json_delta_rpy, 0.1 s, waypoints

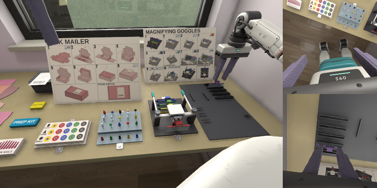R 374 -686 68, 0 0 -100, 47 88 0, 37. L 304 27 386, 0 0 -100, 0 -100 0, 128. Base. Head -33 40. Camera 141 -47 416, 64 -42 -64, -55 -84 0

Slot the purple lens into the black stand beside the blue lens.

{"right": {"position": {"x": 0.3, "y": 0.6, "z": -0.6}, "rotation": {"roll": -0.6, "pitch": 0.1, "yaw": 0.0}}, "left": {"position": {"x": -0.3, "y": -0.6, "z": -0.6}}, "base": {"forward": 0.1, "left": -0.1, "turn_left": 0.0}, "head": {"pan": 1.0, "tilt": -0.8}}
